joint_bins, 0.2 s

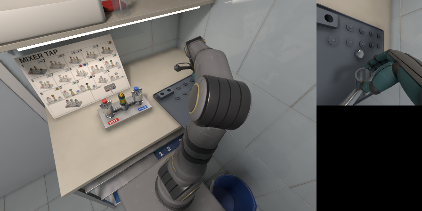R joints 92 10 52 101 -31 60 15, 308 -324 133, -45 5 -89, 57 -76 -32, 30, tips 13 17 104, 20 59 105, 4 58 105. Torso joints 463. Base. Head -34 50. Camera 3 114 591, 53 -36 -76, -56 -83 0

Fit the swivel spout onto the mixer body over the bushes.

133 120 136 125 163 135 100 47 128 128 128 128 128 128 128 128 128 128 128 128 128 128 128
